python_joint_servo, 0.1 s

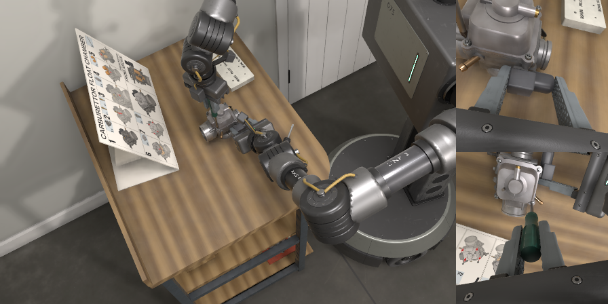R joints 116 3 -120 75 -69 32 123, 595 -87 977, -1 0 -100, -62 79 0, 18. L joints 85 17 -118 100 -6 -10 -94, 523 -86 834, 20 -79 -58, -97 -24 0, 50. Torso joints 671. Base. Camera 623 654 1989, -3 -50 -86, -96 26 -12
right.servo_j([2.017, 0.054, -2.102, 1.302, -1.202, 0.565, 2.139])
right.gripper.move(0.018)
left.servo_j([1.491, 0.291, -2.068, 1.739, -0.097, -0.171, -1.644])
left.gripper.move(0.050)
torso.move(0.671)
base.move(0.000, 0.000, 0.000)

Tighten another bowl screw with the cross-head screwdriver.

right.servo_j([2.013, 0.057, -2.099, 1.308, -1.200, 0.559, 2.144])
right.gripper.move(0.008)
left.servo_j([1.491, 0.291, -2.068, 1.740, -0.096, -0.174, -1.647])
left.gripper.move(0.041)
